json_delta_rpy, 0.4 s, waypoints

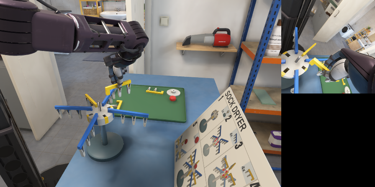R 288 -362 254, 4 0 -100, 1 100 0, 4, tips 12 30 104, 20 46 105, 5 47 105, -8 35 47, -18 35 43. Base. Camera 21 -865 556, 50 70 -52, 81 -59 -1

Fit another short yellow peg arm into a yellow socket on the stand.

{"arm": {"position": {"x": 0.2, "y": 0.1, "z": -14.9}, "rotation": {"roll": 0.2, "pitch": -1.9, "yaw": -0.7}, "grip": 0.00, "thumb": {"thumb_x": 3.0, "thumb_y": 11.0, "thumb_z": -4.0}, "index": {"index_x": -1.5, "index_y": -6.3, "index_z": -2.5}, "middle": {"middle_x": -0.5, "middle_y": -5.2, "middle_z": -2.6}, "ring": {"ring_x": -1.0, "ring_y": 1.0, "ring_z": 0.0}, "little": {"little_x": 0.3, "little_y": 0.0, "little_z": -0.1}}, "base": {"forward": 0.2, "left": 0.1, "turn_left": 0.0}}
